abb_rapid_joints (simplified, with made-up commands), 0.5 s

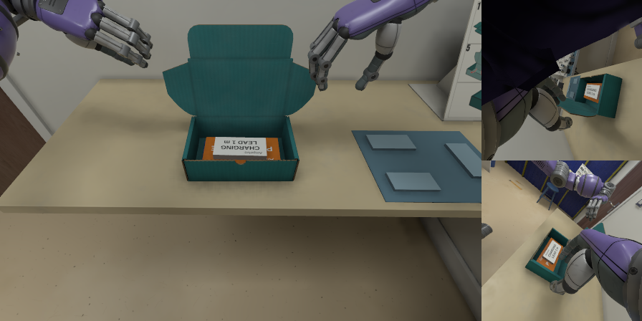R joints 123 47 -64 82 115 -88 -51, 557 -165 955, 4 5 -100, 0 100 5, 48, tips 15 15 124, 21 78 125, 4 79 125, -13 80 121. L joints 111 31 -28 48 110 -108 -111, 626 189 961, 34 -58 -74, 60 74 -30, 35, tips 15 -22 124, 21 -72 125, 4 -73 125, -13 -73 121. Torso joints 263. Base. Head 0 47. Camera 208 0 1144, 68 0 -73, 0 -100 0
T_ROB_R: MoveAbsJ [123.5,46.8,-63.5,82.4,115.1,-87.6,-50.8], v10, fine, tool0;
T_ROB_R: g_MoveTo 48.2;
T_ROB_R: Set_thumb [15.0,15.5,124.5];
T_ROB_R: Set_index [21.0,78.1,125.4];
T_ROB_R: Set_middle [3.9,79.2,125.3];
T_ROB_R: Set_ring [-12.8,79.9,121.4];
T_ROB_L: MoveAbsJ [110.7,30.9,-27.9,47.9,110.2,-107.7,-110.5], v10, fine, tool0;
T_ROB_L: g_MoveTo 35.3;
T_ROB_L: Set_thumb [15.1,-22.1,124.5];
T_ROB_L: Set_index [21.1,-72.4,125.5];
T_ROB_L: Set_middle [4.2,-72.6,125.2];
T_ROB_L: Set_ring [-12.7,-73.1,121.3];
Set_torso [262.5];
Set_base [0.0,0.0,0.0];
Set_head [-0.1,47.1];

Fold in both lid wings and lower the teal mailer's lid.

T_ROB_R: MoveAbsJ [121.1,44.3,-59.4,69.8,121.4,-91.8,-78.5], v150, fine, tool0;
T_ROB_R: g_MoveTo 42.9;
T_ROB_R: Set_thumb [14.9,19.1,124.5];
T_ROB_R: Set_index [21.0,76.1,125.4];
T_ROB_R: Set_middle [3.9,76.3,125.3];
T_ROB_R: Set_ring [-12.8,77.0,121.4];
T_ROB_L: MoveAbsJ [110.7,31.0,-28.0,48.2,110.1,-107.6,-110.2], v10, fine, tool0;
T_ROB_L: g_MoveTo 35.6;
T_ROB_L: Set_thumb [15.2,-21.7,124.5];
T_ROB_L: Set_index [21.3,-72.5,125.5];
T_ROB_L: Set_middle [4.1,-72.9,125.2];
T_ROB_L: Set_ring [-12.7,-73.6,121.3];
Set_base [0.0,0.1,0.0];
